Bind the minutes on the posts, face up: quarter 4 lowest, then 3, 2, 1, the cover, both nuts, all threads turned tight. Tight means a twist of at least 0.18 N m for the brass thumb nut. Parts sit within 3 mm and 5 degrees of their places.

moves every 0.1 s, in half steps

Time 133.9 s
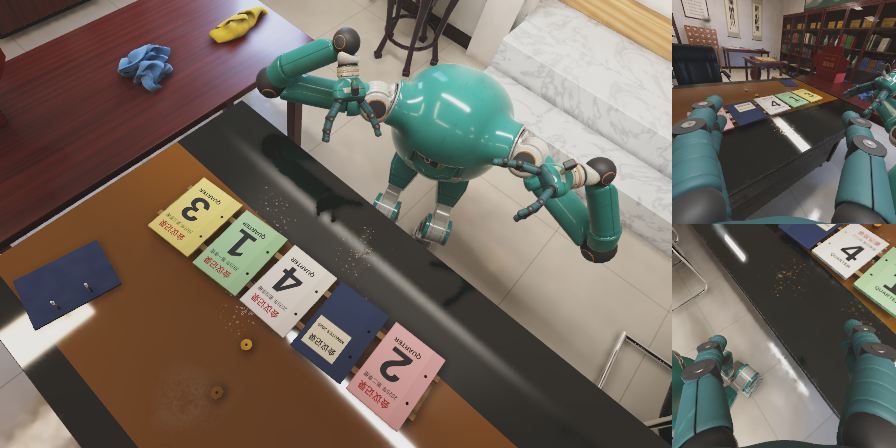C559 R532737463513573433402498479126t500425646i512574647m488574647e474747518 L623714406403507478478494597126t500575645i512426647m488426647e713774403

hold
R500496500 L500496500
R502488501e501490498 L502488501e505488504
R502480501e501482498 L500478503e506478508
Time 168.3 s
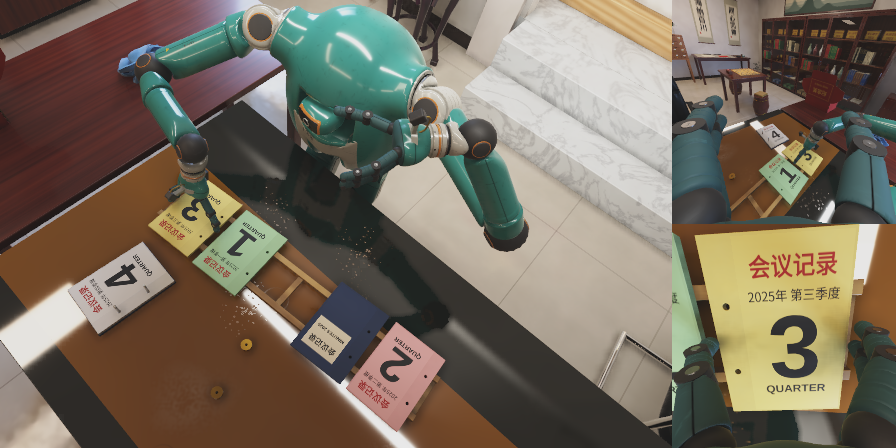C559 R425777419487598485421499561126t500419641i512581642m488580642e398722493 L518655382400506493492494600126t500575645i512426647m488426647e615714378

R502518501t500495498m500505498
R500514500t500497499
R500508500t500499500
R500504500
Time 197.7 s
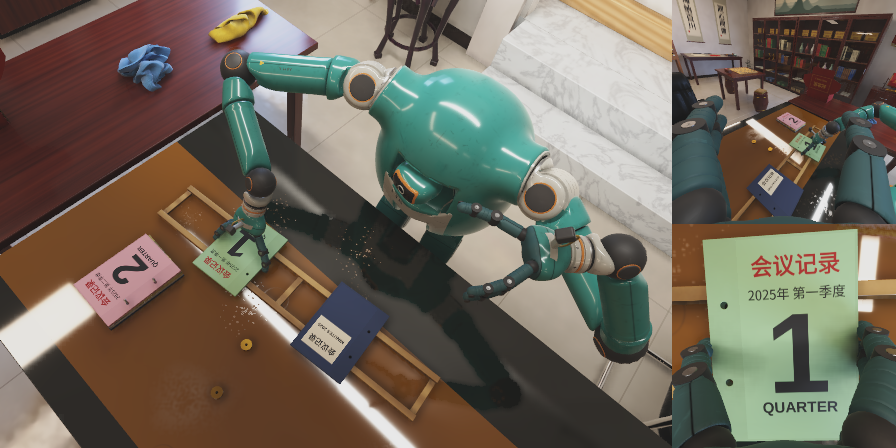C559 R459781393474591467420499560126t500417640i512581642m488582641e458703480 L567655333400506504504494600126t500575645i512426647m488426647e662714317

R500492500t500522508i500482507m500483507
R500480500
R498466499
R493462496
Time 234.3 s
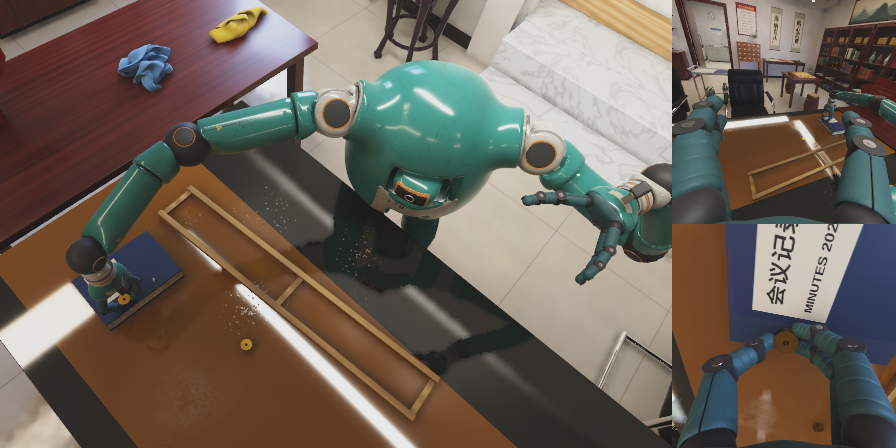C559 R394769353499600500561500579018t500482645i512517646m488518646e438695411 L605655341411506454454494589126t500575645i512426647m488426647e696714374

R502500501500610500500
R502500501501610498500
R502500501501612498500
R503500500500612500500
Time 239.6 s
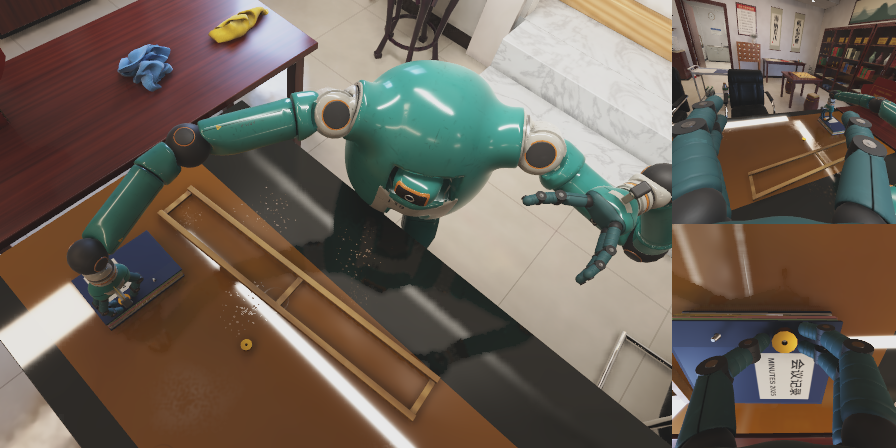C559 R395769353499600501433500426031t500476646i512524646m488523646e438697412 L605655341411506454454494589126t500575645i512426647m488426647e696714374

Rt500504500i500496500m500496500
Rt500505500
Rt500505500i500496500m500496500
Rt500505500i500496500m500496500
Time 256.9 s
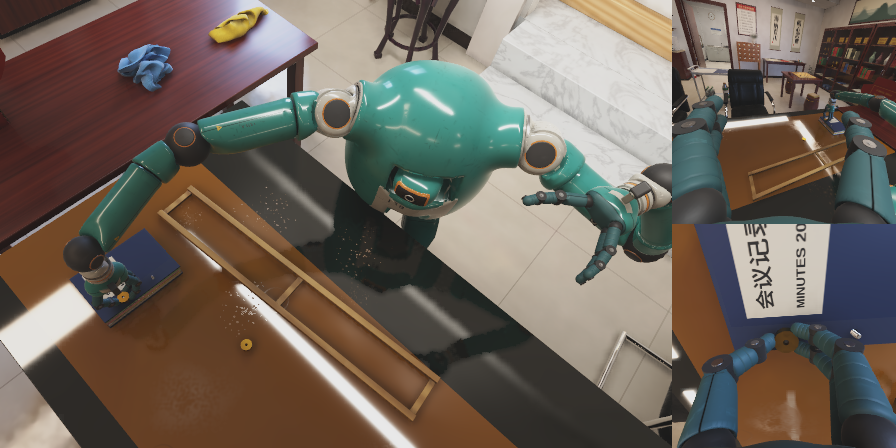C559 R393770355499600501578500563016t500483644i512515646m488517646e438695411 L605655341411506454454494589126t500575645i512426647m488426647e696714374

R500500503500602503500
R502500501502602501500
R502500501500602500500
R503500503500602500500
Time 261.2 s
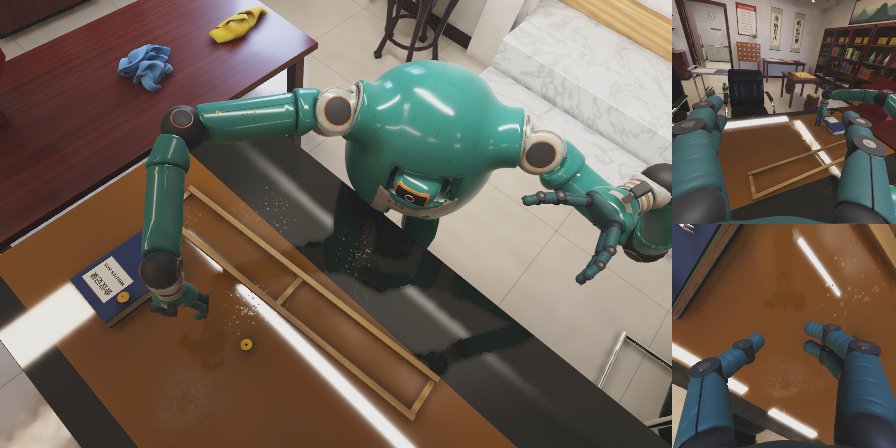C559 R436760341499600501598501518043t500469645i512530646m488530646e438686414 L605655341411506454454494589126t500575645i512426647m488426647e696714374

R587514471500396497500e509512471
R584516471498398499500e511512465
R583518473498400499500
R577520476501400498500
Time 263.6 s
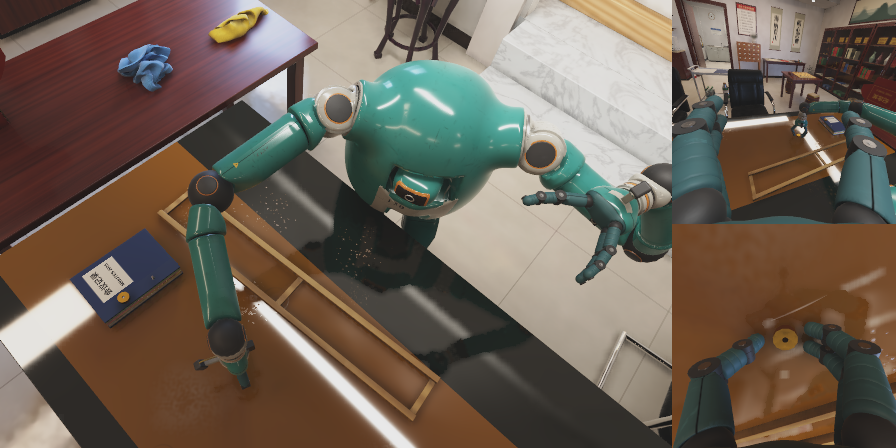C559 R465781317500600501459499591043t500469645i512530646m488530646e453704387 L605655341411506454454494589126t500575645i512426647m488426647e696714374

hold
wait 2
Rt500507500i500492500m500492500
Rt500511500i500489500m500489500
Rt500511500i500489500m500489500
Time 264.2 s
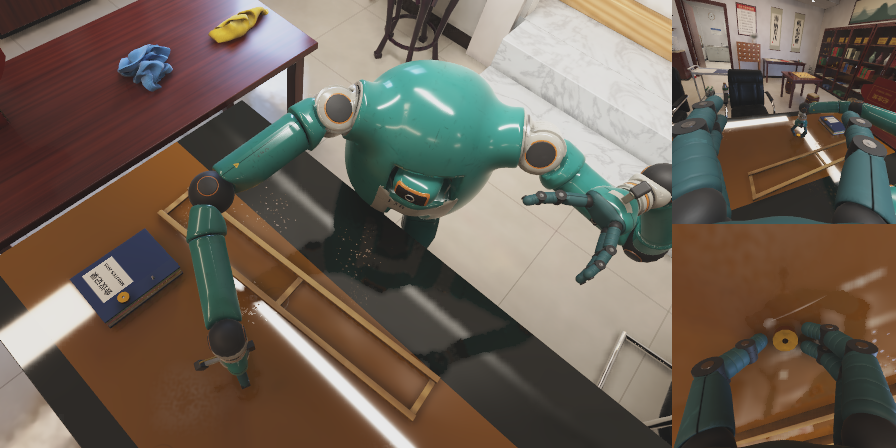C559 R465781317500600501459499591032t500475645i512525646m488524646e453705387 L605655341411506454454494589126t500575645i512426647m488426647e696714374

Rt500504499i500497499m500497499
Rt500513495i500490497m500490497
Rt500521491i500484494m500484494
R499498502t500521491i500483494m500483494
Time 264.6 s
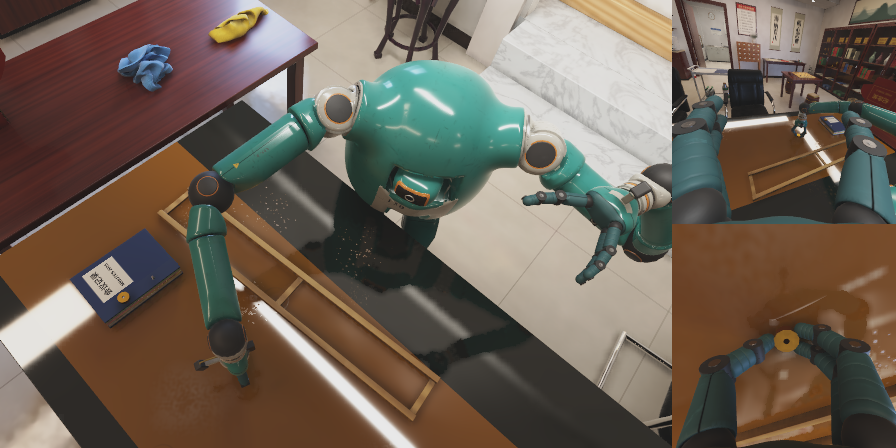C559 R465781317500600501459499591018t500483643i512519645m488517645e453705387 L605655341411506454454494589126t500575645i512426647m488426647e696714374

R500490500
R500480500t500513495i500487497m500489497e495482503
R500472500t500511496i500490497m500492497
R495466506500488500500i500490497
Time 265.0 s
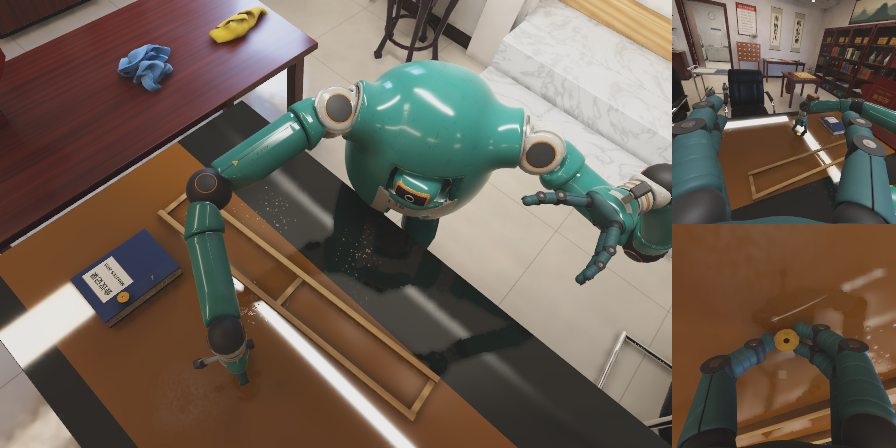C559 R465778317500600501459499591018t500483644i512519646m488517645e452702387 L605655341411506454454494589126t500575645i512426647m488426647e696714374

R486462514500464500500t500510497m500492498
R468464528500446500500t500510497i500491497m500493498
R449464546500436500500
R430468564501432498500t500509497i500492498m500494498
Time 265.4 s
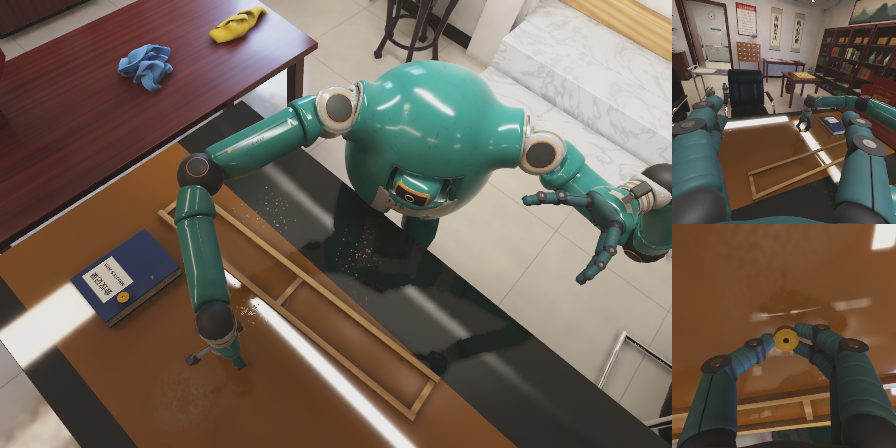C559 R458770323499600500429499571018t500482645i512519646m488517646e446696394 L605655341411506454454494589126t500575645i512426647m488426647e696714374

R417472577500430497500
R408474585498426499500t500510496
R405478588500424500500t500512496i500489497m500491498
R405484588501422498500
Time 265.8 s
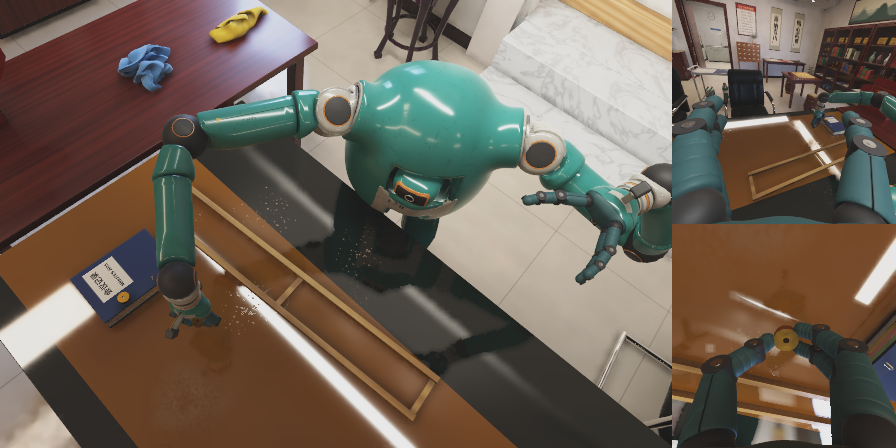C559 R438764341499600500403499524018t500482645i512519646m488517646e438688413 L605655341411506454454494589126t500575645i512426647m488426647e696714374

R404488589501422498500t500511496i500490497m500492498
R404492589500424500500t500510497i500491497
R405496588498424499500t500508497i500493498m500494498
R415500580498426499500t500507498m500495498
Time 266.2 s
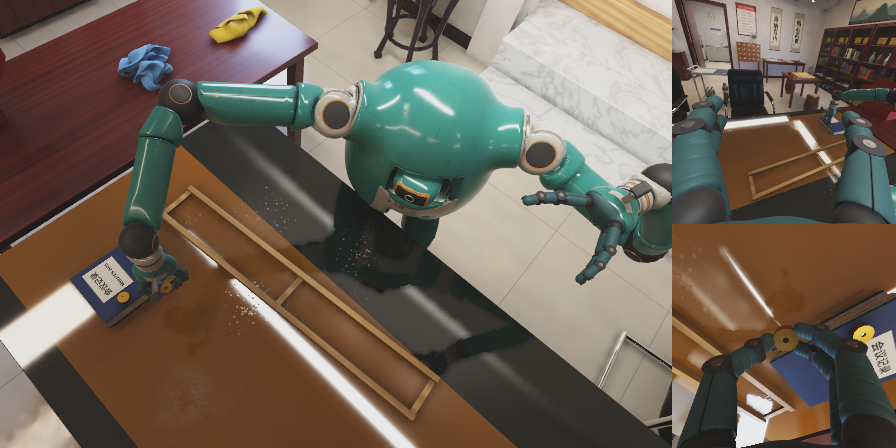C559 R418761360500600500406500467018t500482645i512519646m488517646e436679428 L605655341411506454454494589126t500575645i512426647m488426647e696714374

R424506569500430500500t500506498i500494498m500496499
R443512552500434500500t500505498m500497499
R462518536500438500500i500495498
R478518520500454500500
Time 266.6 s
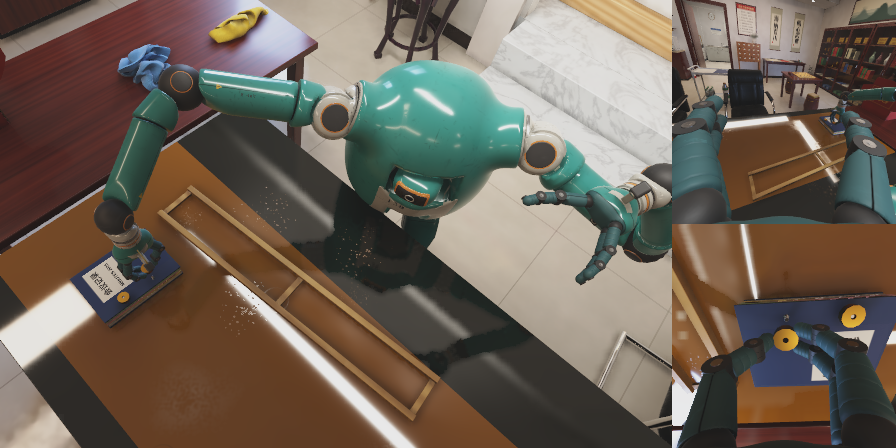C559 R405764372500600501433500426019t500481645i512519646m488517646e436677433 L605655341411506454454494589126t500575645i512426647m488426647e696714374

R491510508500478500500t500503499i500497499m500499499
Rt500504499m500498499
Ri500496499
Rt500505498i500495499m500497499
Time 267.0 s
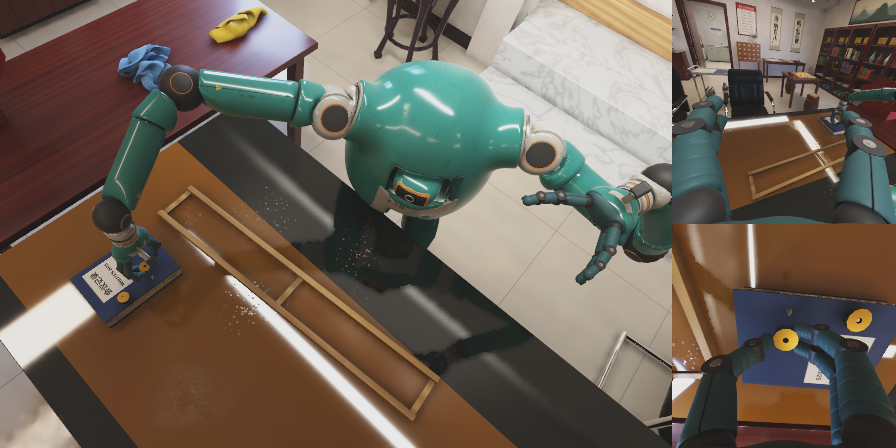C559 R403765373500600501441500419020t500481645i512519646m488518646e436677433 L605655341411506454454494589126t500575645i512426647m488426647e696714374

R505500494
R513500485500500503500t500506498m500496499
R520502480
R521502478500500503500
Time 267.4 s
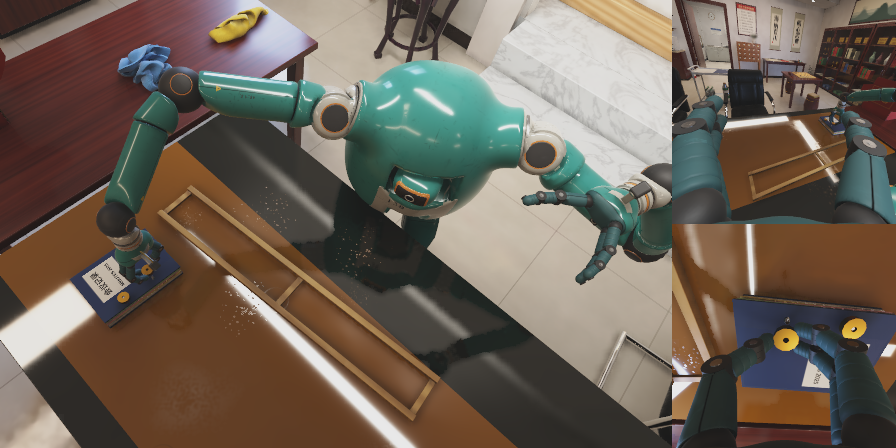C559 R406765371498600501441500419019t500482645i512519647m488517646e435678432 L605655341411506454454494589126t500575645i512426647m488426647e696714374

R516504484
R506504492
R500506500
R497506500
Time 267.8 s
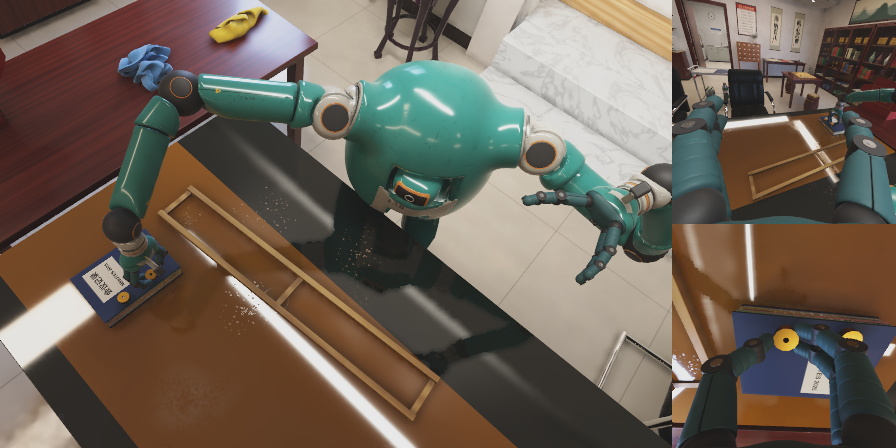C559 R408766369498600501441499419019t500482645i512519647m488517646e435679431 L605655341411506454454494589126t500575645i512426647m488426647e696714374

R500510500
R500512500
R500512500
hold
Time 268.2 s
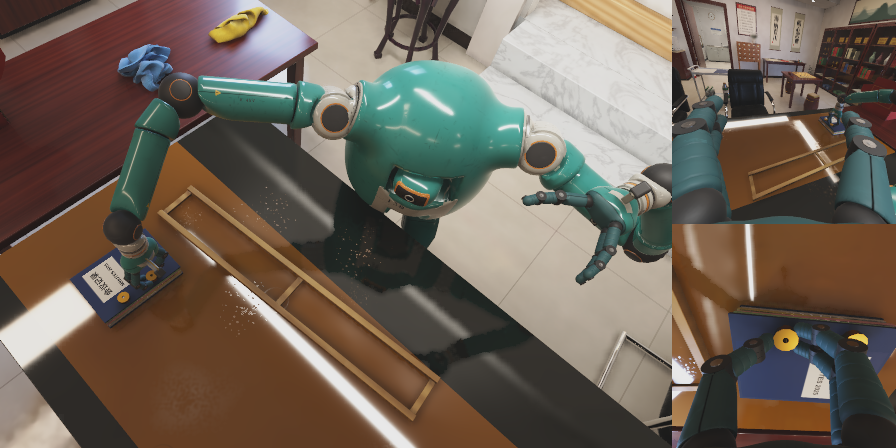C559 R407768369498600501441499419019t500481645i512519646m488517646e435680431 L605655341411506454454494589126t500575645i512426647m488426647e696714374

hold
R500502500
Rt500507498i500494498m500496499
R500502500500524500500i500493498
R502502501500566500500
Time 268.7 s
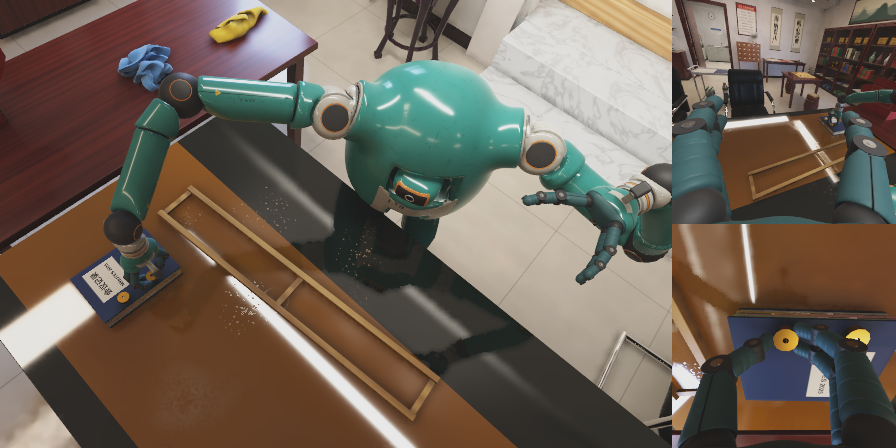C559 R407768369498600501430499428019t500481645i512518646m488517646e435680431 L605655341411506454454494589126t500575645i512426647m488426647e696714374

R503502500500598500500i500494498
R503502500500608500500e501494493
R501502498499610502500
R501502498499608502500
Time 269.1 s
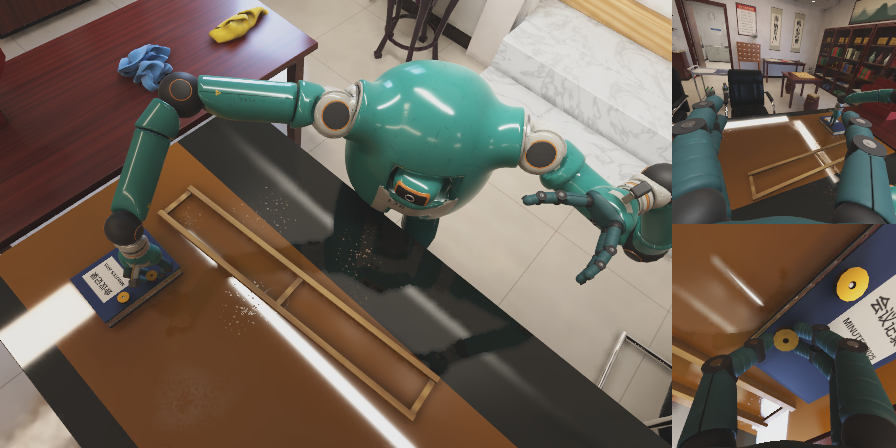C559 R408768369497600501400497500019t500482645i512519646m488517646e435679430 L605655341411506454454494589126t500575645i512426647m488426647e696714374

R501502498500608500500t500504499i500496499m500498500
R501502498500610500500i500495499
R501502498499608502500t500505498m500496499
R500502500499608502500t500506498i500494498
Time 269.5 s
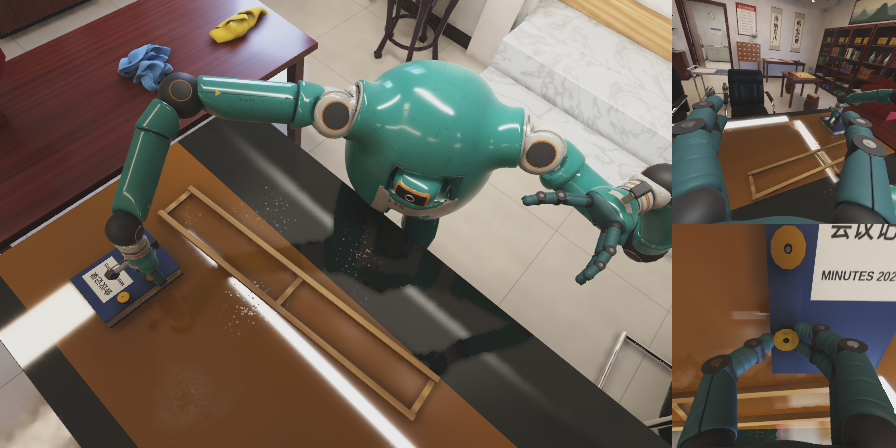C559 R408768368497600500432498573019t500482645i512519646m488518647e435679430 L605655341411506454454494589126t500575645i512426647m488426647e696714374

R500500500500610500500t500505498
R498500499500610500500
R498502499500608500500
R500502500499608502500t500506498
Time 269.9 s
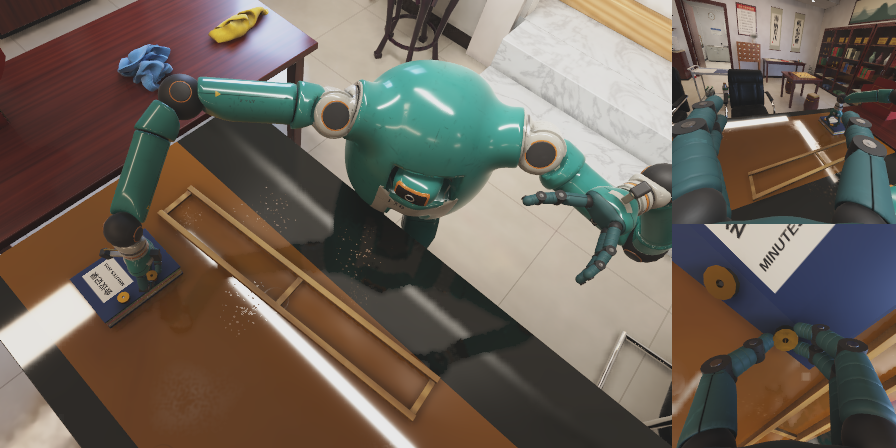C559 R408768368498600501506499600019t500481645i512518646m488517646e435680430 L605655341411506454454494589126t500575645i512426647m488426647e696714374

R500502500499610502500t500505499i500496499m500498499
R498502499500610500500t500506498i500495499m500497499
R498502499500608500500t500507498
R500500500499608502500t500508497i500494498m500496499
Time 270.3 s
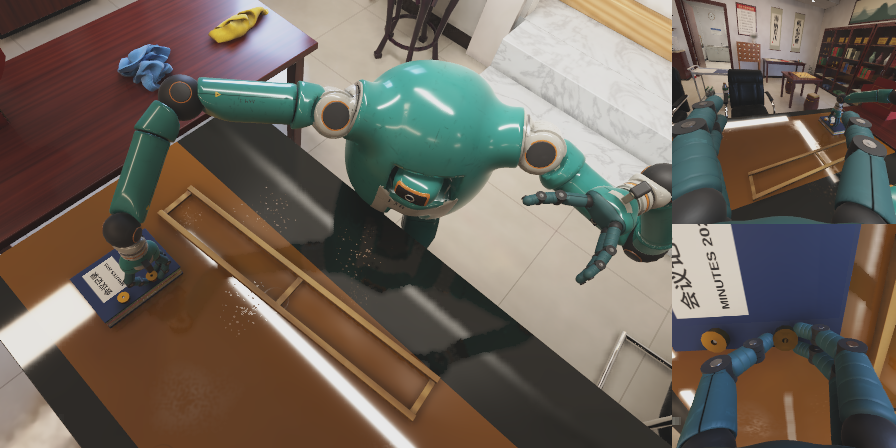C559 R407769368498600501578501563019t500481645i512518646m488517646e435680429 L605655341411506454454494589126t500575645i512426647m488426647e696714374

R499500502499610502500
R499502502500610500500
R499500502500608500500
R499500502499608502500e501494498
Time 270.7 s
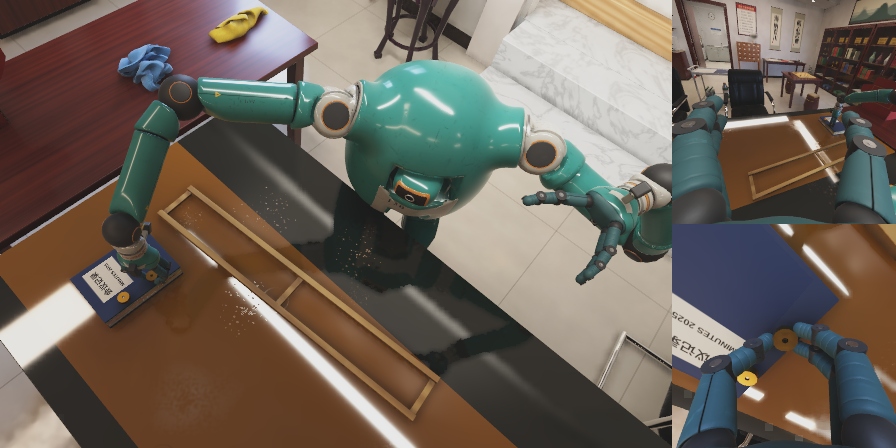C559 R407769368498600501599502486019t500481645i512518646m488517646e435680429 L605655341411506454454494589126t500575645i512426647m488426647e696714374

R499500502499610502500
R502500501499608502500t500507498
R500500503499608502500t500506498i500496499m500498499
R500500503498610499500
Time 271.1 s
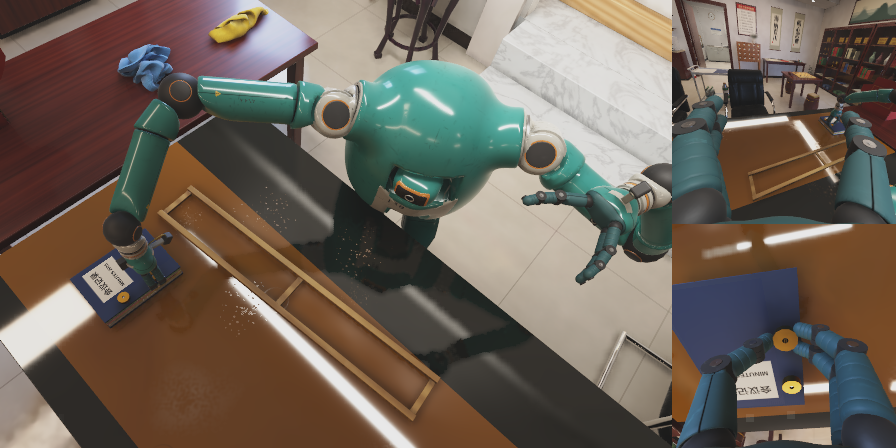C559 R407769368497600501558502419019t500481645i512518646m488517646e435679430 L605655341411506454454494589126t500575645i512426647m488426647e696714374

R502500501498610499500
R502500501499610502500m500497499
R502500501499584502500
R500500500500540500500
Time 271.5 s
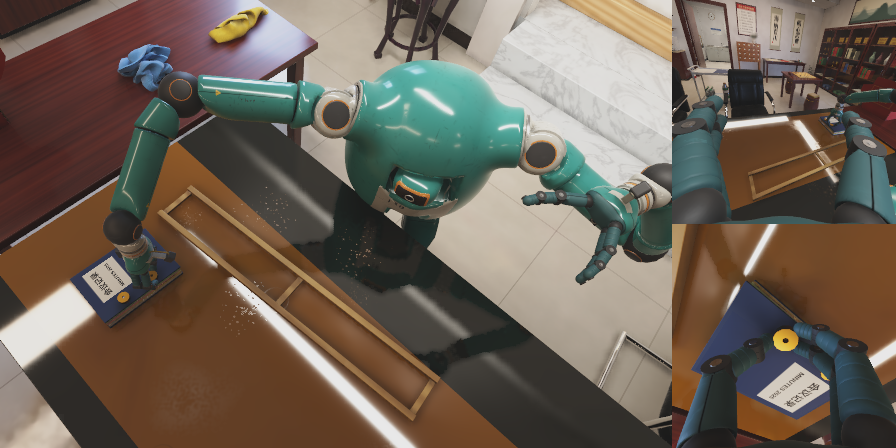C559 R407769369498600500494500400019t500481645i512518646m488517646e435679430 L605655341411506454454494589126t500575645i512426647m488426647e696714374

hold
R500500500500502500500
hold
hold
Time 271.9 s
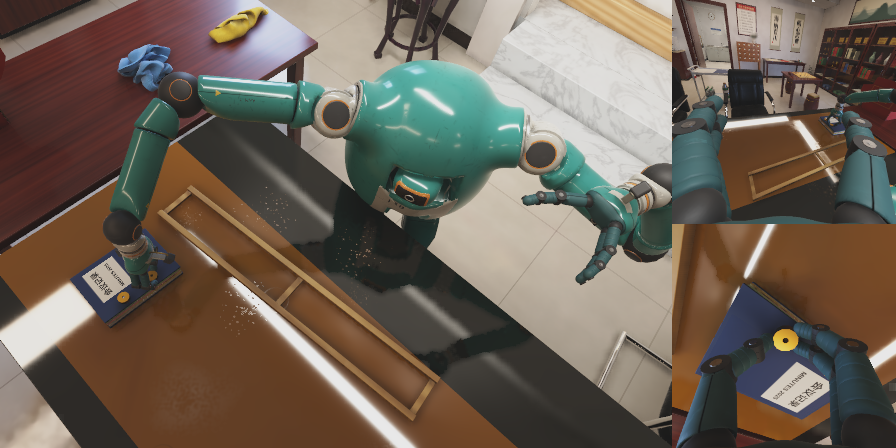C559 R407769369498600500492500400019t500481645i512518646m488517646e435679430 L605655341411506454454494589126t500575645i512426647m488426647e696714374

R500500500500498500500t500503499i500497499m500498499
R500500500500494500500t500499500i500499500m500499500
R500500500500486500500t500498500i500502500m500502500
R500502500500474500500t500497500i500503500m500503500
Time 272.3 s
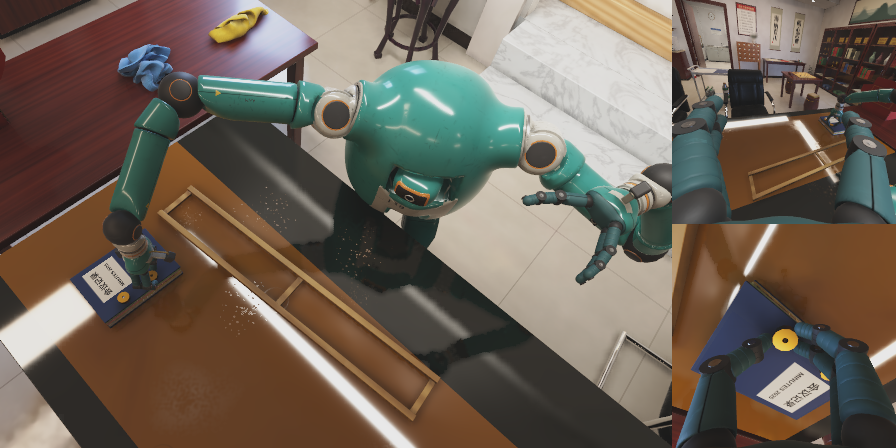C559 R407768369498600500500500400022t500479645i512520646m488518646e435679430 L605655341411506454454494589126t500575645i512426647m488426647e696714374

R500502500500442500500t500497500i500504500m500504500
R500500497501410498500
R500500497503396500500m500503500
R500500497502392501500t500499500e503494497
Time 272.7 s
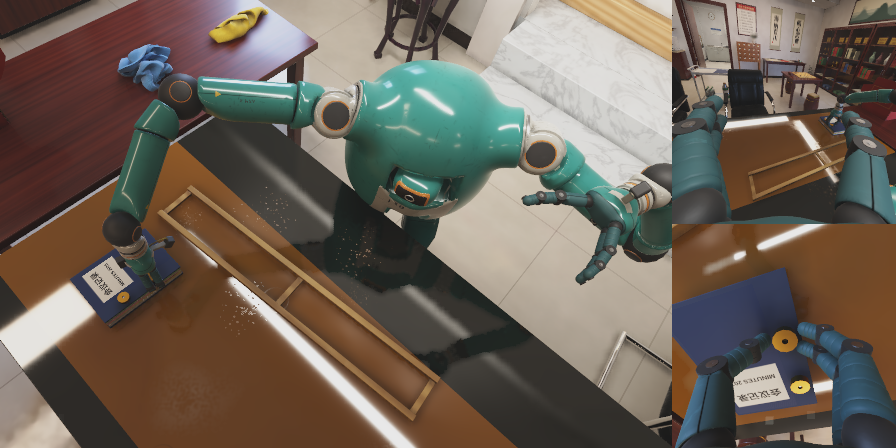C559 R407769369498600501562502421028t500477645i512523646m488522646e435679430 L605655341411506454454494589126t500575645i512426647m488426647e696714374

R500500497500390500500t500499500m500502500
R501498498501390498500
R500500500501392498500t500499500
R501500498500392500500
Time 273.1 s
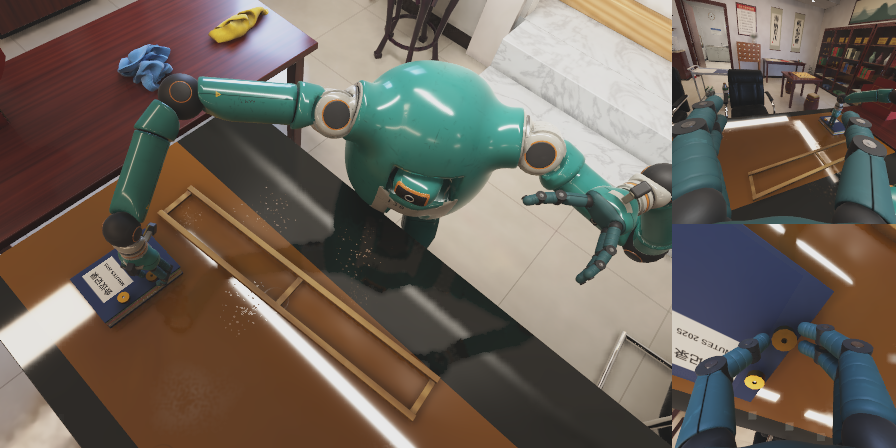C559 R407769368498600501600502492030t500476645i512523646m488523646e435679429 L605655341411506454454494589126t500575645i512426647m488426647e696714374

R501500498500390500500
R503500500501390498500
R503500500501390498500
R501500498500392500500
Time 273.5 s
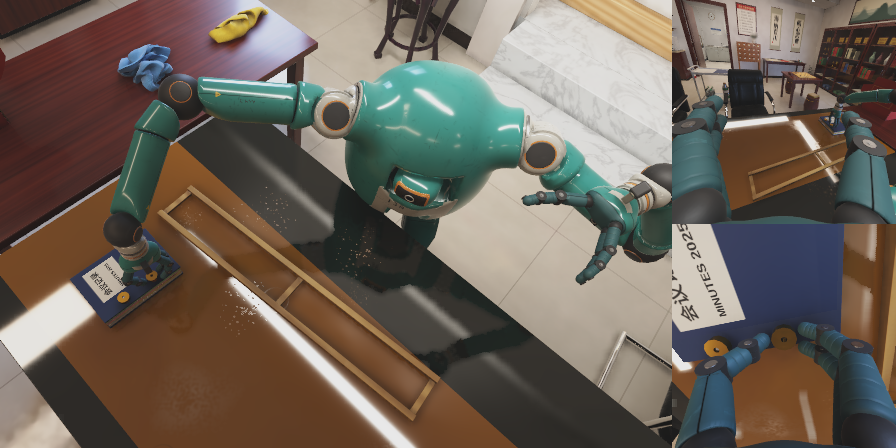C559 R408769368498600501574501568030t500475645i512523646m488523646e435679429 L605655341411506454454494589126t500575645i512426647m488426647e696714374

R502500501500392500500
R503500503501390498500
R502500501501390498500
R502502501500392500500
